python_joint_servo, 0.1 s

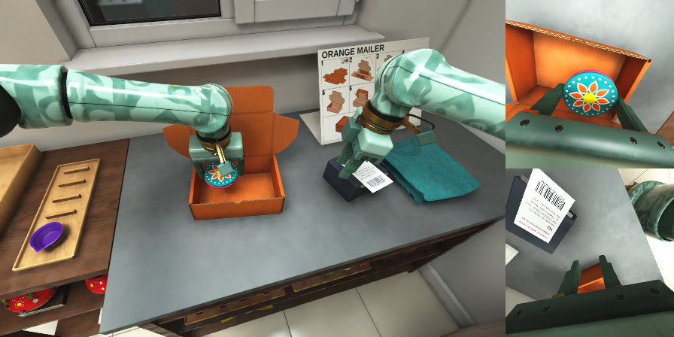R joints 93 45 -81 100 123 -103 4, 524 -192 920, 1 17 -99, -99 13 1, 35. L joints 107 22 -110 92 111 -83 102, 549 95 862, 14 2 -99, -13 99 0, 89. Torso joints 257. Base. Head 2 48. Camera 180 2 1290, 67 2 -74, 3 -100 0
right.servo_j([1.631, 0.789, -1.419, 1.742, 2.141, -1.805, 0.068])
right.gripper.move(0.035)
left.servo_j([1.866, 0.389, -1.923, 1.600, 1.933, -1.451, 1.779])
left.gripper.move(0.089)
torso.move(0.257)
base.move(0.000, 0.000, 0.000)
head.move(0.035, 0.839)

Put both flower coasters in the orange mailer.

right.servo_j([1.630, 0.790, -1.418, 1.742, 2.141, -1.804, 0.066])
left.servo_j([1.866, 0.394, -1.922, 1.603, 1.931, -1.449, 1.777])
left.gripper.move(0.079)
